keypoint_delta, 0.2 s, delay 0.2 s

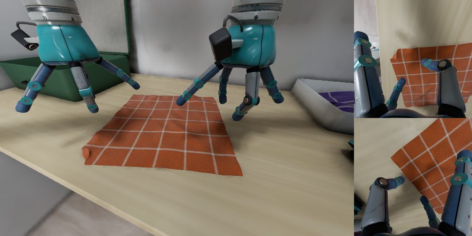R 102 117 217, 0 100 0, -7 0 100, 50, tips 0 -32 123, 96 0 109, 0 32 123, -95 0 110. L -176 116 237, 0 100 -1, -55 1 84, 50, tips 0 32 123, 97 0 108, 0 -32 123, -96 0 109. Base. Head 4 34. Camera 1014, 0 56 83, 100 0 0

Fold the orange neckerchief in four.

R499503529496501505504500496t500500500i501500500m500500500r499500498 L505503528515500513485501489t500500500i500500500m500500500r500500500
